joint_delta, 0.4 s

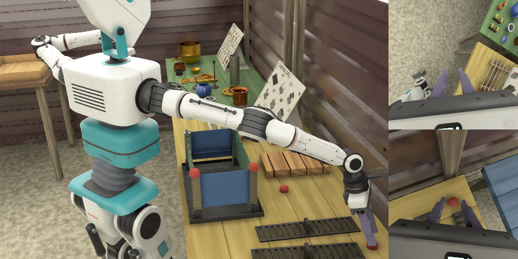R joints 68 86 -106 47 -76 45 36, 282 -840 43, 9 -33 -94, -96 -27 0, 51. L joints 136 76 -123 124 -85 85 124, 406 341 274, 24 0 -97, 95 -20 24, 34. Torso joints 393. Base. Camera -834 -1138 920, 68 60 -43, 64 -76 -6

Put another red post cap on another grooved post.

R453467483466556459485500 B500500500
